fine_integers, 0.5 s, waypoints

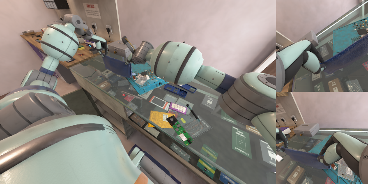R 477 405 135, -12 70 -70, 99 16 -1, 0, tips 17 39 123, 16 56 124, 7 45 63, -10 43 56. L 461 604 135, -1 0 -100, -100 -7 1, 0, tips 16 -38 123, 16 -56 124, 7 -45 63, -10 -43 56. Camera 111 49 410, 55 42 -72, 60 -80 -1
47743,40489,13491,-15953,-18598,-6571,0,1708,3901,12323,1623,5569,12416,682,4473,6285,-996,4288,5568,46121,60386,13519,22886,-21442,-59,0,1567,-3839,12311,1642,-5626,12388,685,-4491,6293,-989,-4286,5598

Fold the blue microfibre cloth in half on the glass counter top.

47753,40490,13444,-15958,-18596,-6568,0,1660,5269,11813,1805,4342,11915,679,4471,6269,-994,4273,5593,46130,60385,13471,22873,-21458,-56,0,1668,-5100,11846,1846,-4415,11884,680,-4439,6318,-988,-4275,5584
